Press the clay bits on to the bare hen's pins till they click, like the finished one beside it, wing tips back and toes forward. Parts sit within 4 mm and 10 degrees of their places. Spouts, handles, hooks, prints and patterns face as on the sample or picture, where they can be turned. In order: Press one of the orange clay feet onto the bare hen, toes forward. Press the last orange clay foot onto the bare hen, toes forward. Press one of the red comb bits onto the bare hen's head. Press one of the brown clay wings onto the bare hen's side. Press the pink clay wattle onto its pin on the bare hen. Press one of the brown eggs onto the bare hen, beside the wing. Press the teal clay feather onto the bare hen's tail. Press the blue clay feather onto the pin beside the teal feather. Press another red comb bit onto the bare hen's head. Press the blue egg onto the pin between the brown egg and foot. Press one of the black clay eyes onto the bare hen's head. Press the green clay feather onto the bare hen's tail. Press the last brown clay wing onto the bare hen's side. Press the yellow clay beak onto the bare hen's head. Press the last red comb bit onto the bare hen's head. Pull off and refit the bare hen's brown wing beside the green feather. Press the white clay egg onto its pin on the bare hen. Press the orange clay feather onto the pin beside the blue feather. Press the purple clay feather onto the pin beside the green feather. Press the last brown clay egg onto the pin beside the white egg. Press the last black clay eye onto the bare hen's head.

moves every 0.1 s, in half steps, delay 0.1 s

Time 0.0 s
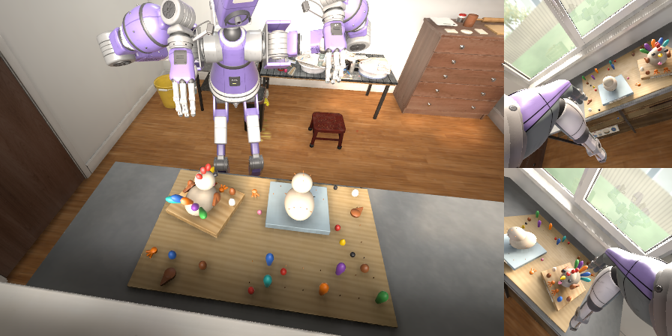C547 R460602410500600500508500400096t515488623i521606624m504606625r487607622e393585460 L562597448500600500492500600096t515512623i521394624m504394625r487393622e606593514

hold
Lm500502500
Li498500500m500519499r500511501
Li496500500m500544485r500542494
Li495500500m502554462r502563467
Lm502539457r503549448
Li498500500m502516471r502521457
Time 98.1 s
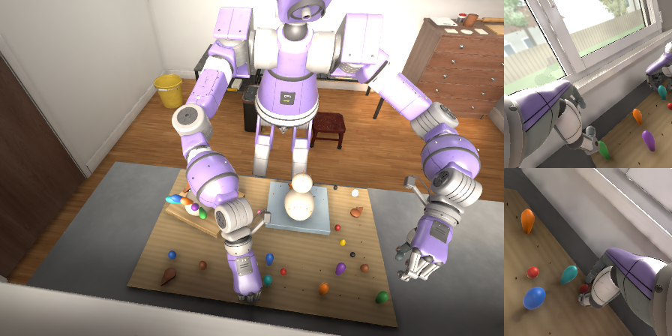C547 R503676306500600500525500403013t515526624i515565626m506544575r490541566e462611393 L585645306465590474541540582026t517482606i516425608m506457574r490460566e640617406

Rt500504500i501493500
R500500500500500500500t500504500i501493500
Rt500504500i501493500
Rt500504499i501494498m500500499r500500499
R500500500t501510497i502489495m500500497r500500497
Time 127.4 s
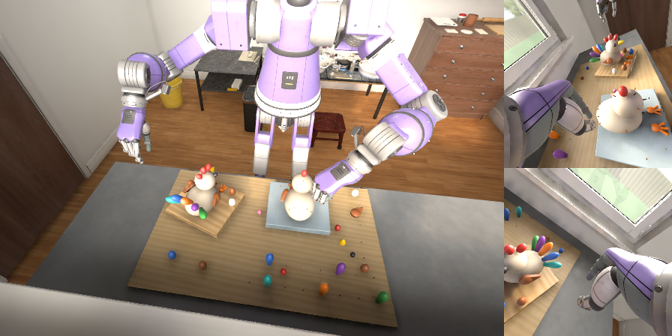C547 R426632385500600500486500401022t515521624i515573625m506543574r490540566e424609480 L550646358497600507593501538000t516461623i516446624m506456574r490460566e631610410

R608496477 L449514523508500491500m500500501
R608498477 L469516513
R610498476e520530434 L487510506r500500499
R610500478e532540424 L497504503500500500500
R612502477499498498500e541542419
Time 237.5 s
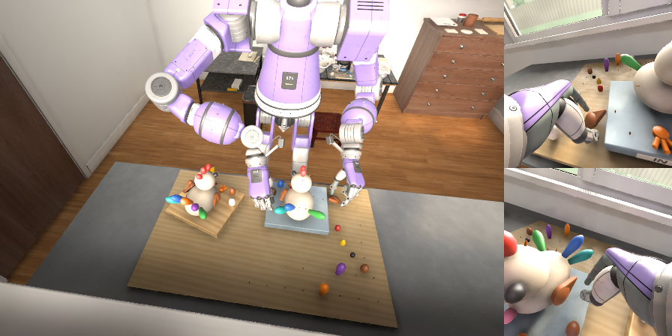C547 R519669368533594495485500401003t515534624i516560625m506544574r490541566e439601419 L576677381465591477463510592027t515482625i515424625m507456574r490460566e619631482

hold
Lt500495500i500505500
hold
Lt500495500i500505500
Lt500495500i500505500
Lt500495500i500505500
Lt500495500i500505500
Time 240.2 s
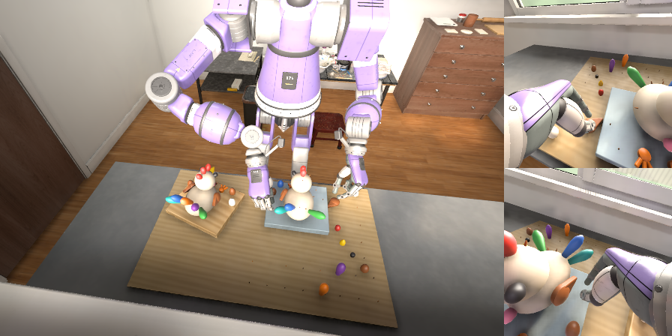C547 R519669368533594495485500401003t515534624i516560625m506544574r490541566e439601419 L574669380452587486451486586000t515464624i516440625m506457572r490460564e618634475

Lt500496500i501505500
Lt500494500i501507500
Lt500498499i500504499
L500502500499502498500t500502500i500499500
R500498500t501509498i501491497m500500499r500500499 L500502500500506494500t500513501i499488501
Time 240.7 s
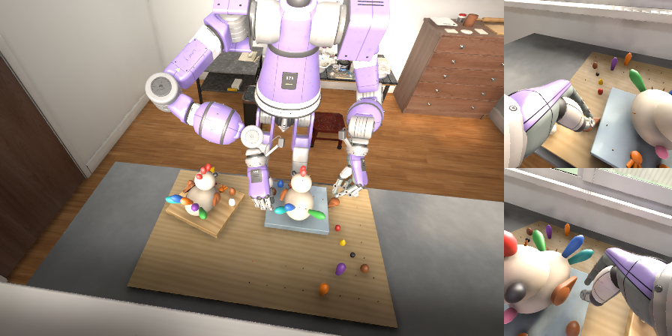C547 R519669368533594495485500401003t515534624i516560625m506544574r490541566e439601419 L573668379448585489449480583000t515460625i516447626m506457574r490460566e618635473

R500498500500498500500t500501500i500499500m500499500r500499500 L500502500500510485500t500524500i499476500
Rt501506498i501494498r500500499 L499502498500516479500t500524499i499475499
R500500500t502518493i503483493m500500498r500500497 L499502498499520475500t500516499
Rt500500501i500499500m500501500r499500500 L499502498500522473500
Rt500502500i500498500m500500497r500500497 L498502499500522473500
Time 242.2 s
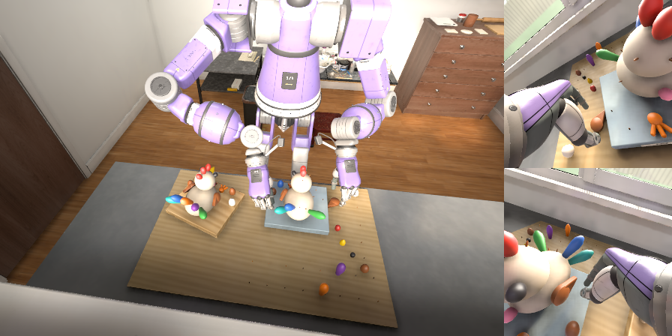C547 R519668368533594496486500401000t515537624i516557625m507544575r490540566e438601419 L574671379499600499485500599036t515488624i515418625m506457574r490460566e623634458

hold
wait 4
R500498500
hold
hold
hold
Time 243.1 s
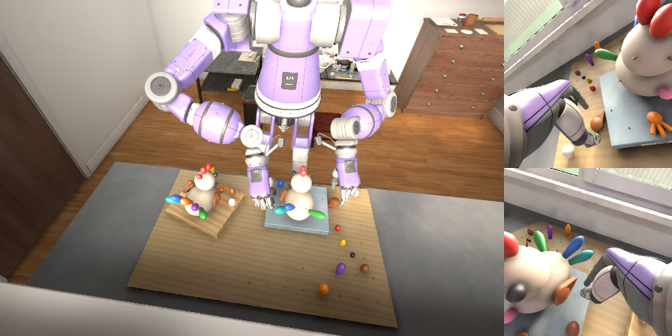C547 R519668368533594496486500401000t515537624i516557625m507544575r490540566e438601419 L574671379500600500486500599036t515488624i515418625m506457574r490460566e623634457

L500508500t500494500i500505500
L498516501
L498526501498500499500t500495500i500505500
L498528501t500499500i500502500
L501526502t500495500i500506500m500500498r500500498e502500506
L500520500t500501500i500501500m500500501r500500501e502498501
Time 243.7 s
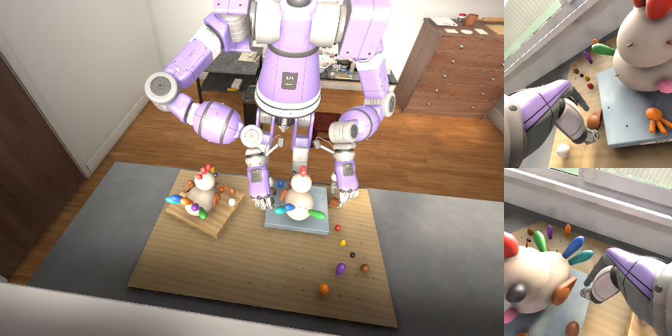C547 R519668368533594496486500401000t515537624i516557625m507544575r490540566e438601419 L574676379500600499486501599027t515482624i515424625m506457574r490460566e623634459

L500512500t500496500i500505500m500500499r500500499e502498501
Lt500501500i500499500m500500501r500500501
hold
hold
Lt501498500i500502500
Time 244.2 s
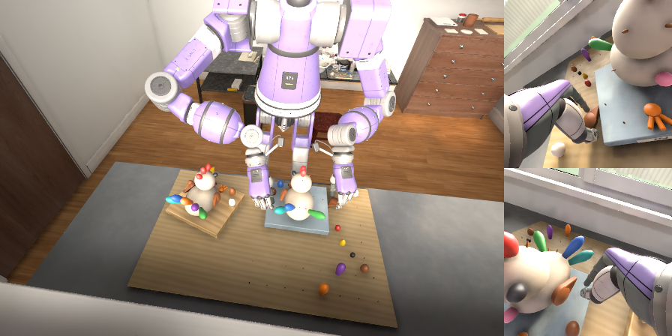C547 R519668368533594496486500401000t515537624i516557625m507544575r490540566e438600419 L574678379500600499486501599024t515481624i515426625m506457574r490460566e623634459

Lt501495500i500504500
Li500504500
Lt500495500i499504500
Lt500495500i499504500
L501502498t501494500i500505500
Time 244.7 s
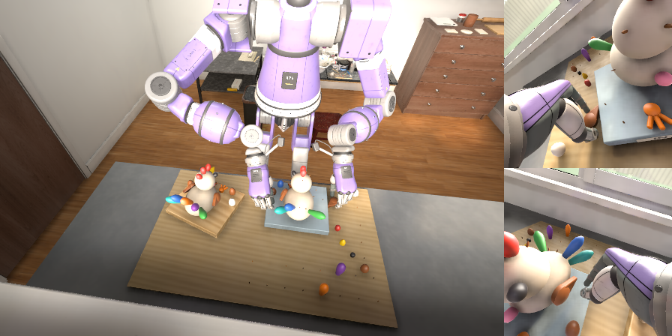C547 R519668368533594496486500401000t515537624i516557625m507544575r490540566e438600419 L574678379500600499486501599021t514479625i515430625m506457574r490460566e623634459

Li500505500
Lt501493500i501505500
Lt501492499i501505500
Lt501495499i500502499
Lt501490498i500506498m500500499r500500499
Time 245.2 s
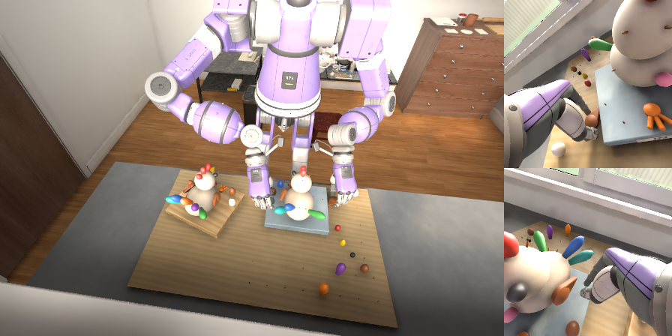C547 R519668368533594496486500401000t515537624i516557625m507544575r490540566e438600419 L574678379500600499486501599018t515479625i516435626m506457574r490460566e623634459

Lt501487497i501509497m500500497r500500497
Li501508498
Lm500500497r500500497
Lm500500497r500500497
Lm500500497
Lm500500497r500500497
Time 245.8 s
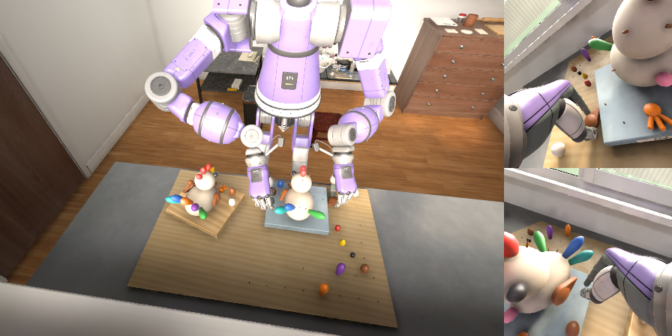C547 R519668368533594496486500401000t515537624i516557625m507544575r490540566e438600419 L574678379500600499486501599016t515478625i515436625m506456570r490460562e623634459

hold
Lm500500497r500499497
hold
Lm500500497r500499498
L501500498
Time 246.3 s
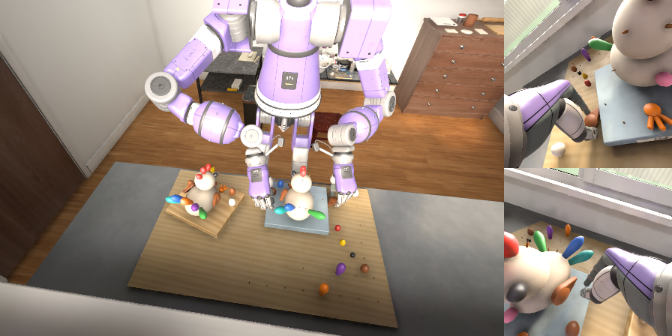C547 R519668368533594496486500401000t515537624i516557625m507544575r490540566e438600419 L574678379500600499486501599017t515478625i515436625m507456566r490459557e623634459

L502494499
L502486499m500499499r500499499
L504476499501498502500
L506470498502496506500
L504474499504490513500
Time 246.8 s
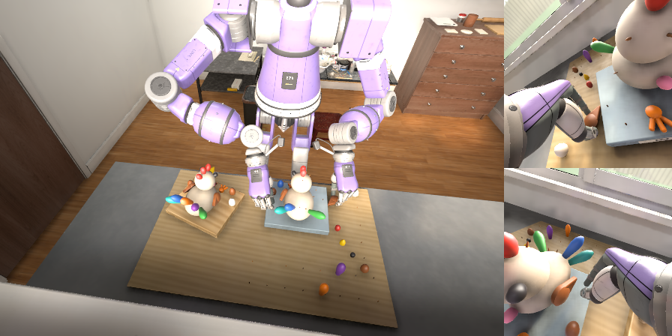C547 R519668368533594496486500401000t515537624i516557625m507544575r490540566e438600419 L574675379500600499485501599016t515477624i515435625m507455563r490458556e623634459

L501480498508484521500
L496486495512480526500
L496486493512480528500
L496488493511480530500
L494490495511480530500
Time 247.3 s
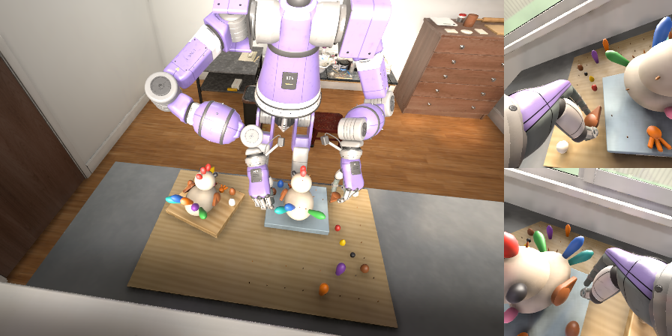C547 R519668368533594496486500401000t515537624i516557625m507544575r490540566e438600419 L574670378482598505473490596017t515477624i515435625m507455563r490457556e622635458

L494490495512480528500
L492490494512478528500
L492492494510480528500
L493494496510480528500
L493494496512480528500e488506501
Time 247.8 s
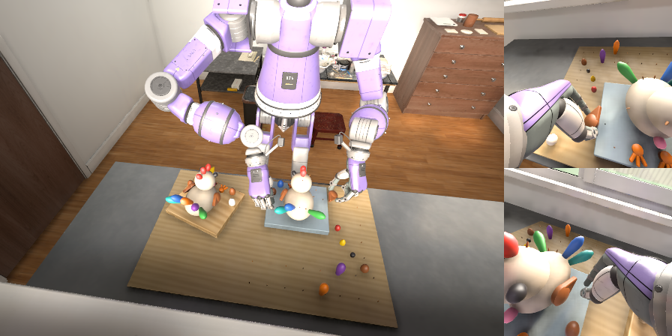C547 R519668368533594496486500401000t515537624i516557625m507544575r490540566e438600419 L571667377456589509461472588017t515477624i515435625m507455563r490457556e618637459

L490494495512480528500
L490494495510480528500
L491494497510480528500
L491494497512478528500t501491498i501508498
L491496497512480528500t501494499i501505499m500500501r500500501
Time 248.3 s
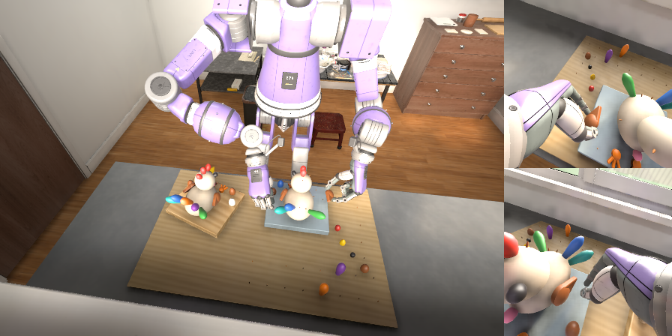C547 R519668368533594496486500401000t515537624i516557625m507544575r490540566e438600419 L568665376433574507456453576017t515477624i515435625m507455563r490457556e614639460

L490496495513480530500m500500503r500500503
L489496497510480528500r500501503
L489496497510480528500m500501503r500501503
L487498498512478528500
L488498495512478528500
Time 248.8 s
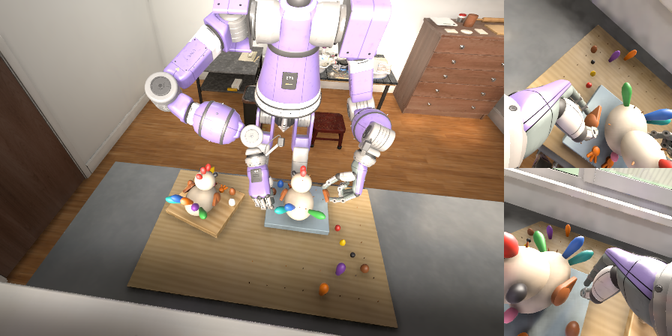C547 R519668368533594496486500401000t515537624i516557625m507544575r490540566e438600419 L564663375416555500458434562017t515477624i515434626m507456566r490458559e607641462

L487500498510480528500e489502512
L487500498510480528500e501498512
L485502498510482526500e498500513
L483502499508486519500e494500508
L481504499505492511500e497500503
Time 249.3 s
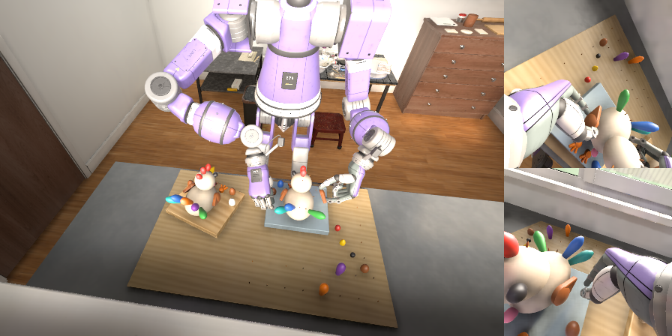C547 R519668368533594496486500401000t515537624i516557625m507544575r490540566e438600419 L561662373406533489466419548016t515477624i515434626m507457567r490459560e604642465

L487502498502496506500
hold
hold
hold
R500504500 L502502499491506498500
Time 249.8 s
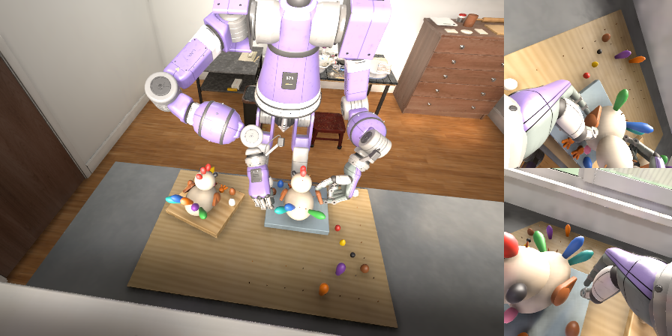C547 R519668368533594496486500401000t515537624i516557625m507544575r490540566e438600419 L558663373405528485469416545016t515477624i515434626m507457567r490458560e603642466

R500508500 L503506497482510497500
R500512500 L501506498485508498500
R500510500 L498504499
R500510500 L494502500
R500510500 L494502500
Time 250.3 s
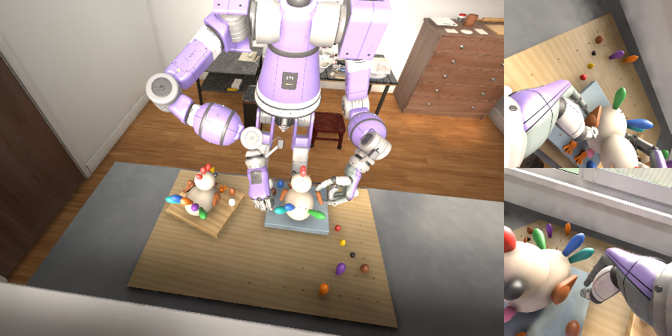C547 R519670368533594496486500401000t515537624i516557625m507544575r490540566e439602419 L558664372405528488470421553016t515477624i515434626m507457567r490458560e604641467

R502510499 L494502500
R502506499 L494502500
R500504500 L493502498
L493502498
hold
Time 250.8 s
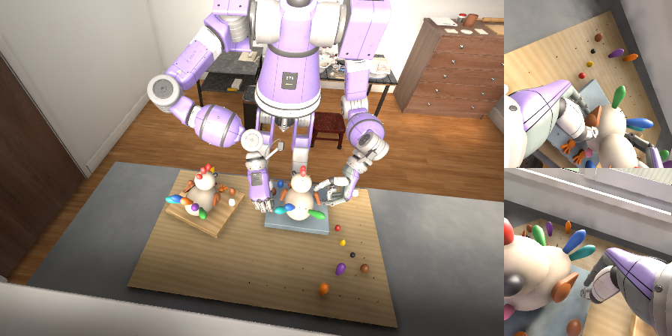C547 R519672368533594496486500401000t515537624i516557625m507544575r490540566e439603420 L556664372405528488470421553016t515477624i515434626m507457567r490458560e603642467

hold
hold
L500500500t500490498i501510497m500500501r500500501
R500502500 L498500501t501484497i502516495m500499500r500500499
Lt501480495i503520493m500499498r500499498
R500504500 Lt502480495m500500497r500499497
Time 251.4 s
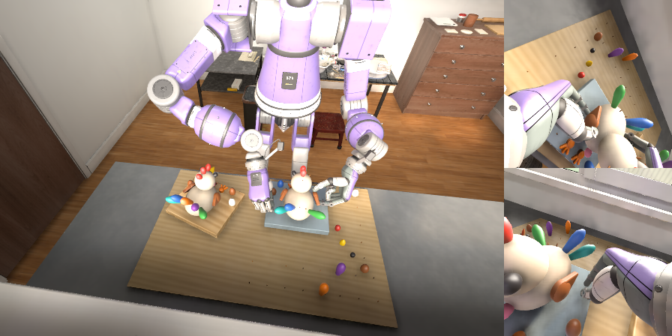C547 R519672368533594496486500401000t515537624i516557625m507544575r490540566e439603420 L556664372405528488470421553016t514477624i515435625m507456567r490459560e603642466

Lm500500497
Lm500499498r500499498
Rt500499500
hold
Lt501485497i502514496
Rt500499501 L502500499t501495499i501505499
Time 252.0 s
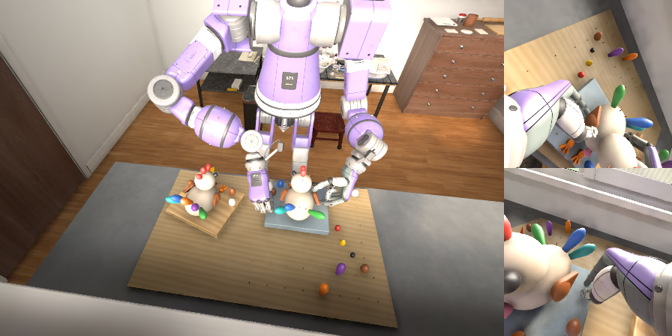C547 R519673368533594496486500401000t515536624i516557625m507544575r490540566e439603420 L556664372405528488470421553016t514476624i515436625m507455563r490457556e603642467

L504498501t500501500i500499500
Lt500501500i500499500
Lt500501500
Rt499498500
hold
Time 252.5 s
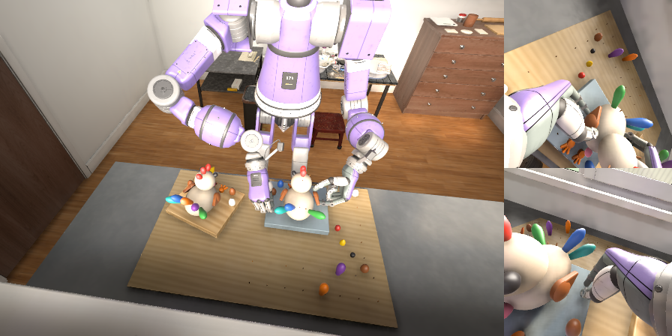C547 R519673368533594496486500401000t515537625i516557625m507544575r490540566e439603420 L556664372405528488470421553019t514479625i515433625m507455563r490457556e603642467

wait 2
Lt501495500m499502511r500503510
Lt501493500
Lt500498500
Lt501485496i502517495m500499501r500500501
Lt503471490i505531488m500500497r500500497
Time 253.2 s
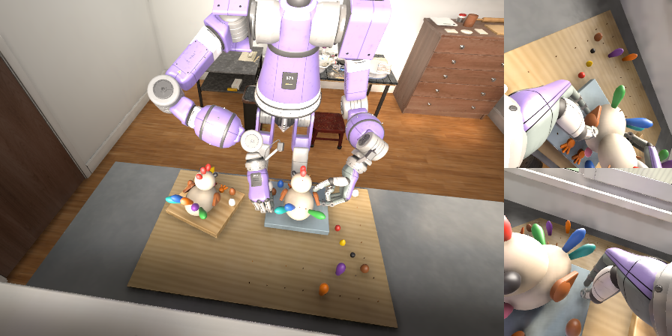C547 R519673368533594496486500401000t515536624i516557625m507544575r490540566e439603420 L556664372405528488470421553016t515476625i515432626m506457574r490460566e603642467

Lt505461483i508538481
Rt499498501 Lm500500497r500500497
Lt505463484i506536481m500500497r500500497
L493502498t506464484m500500497
Lm500500497r500500497
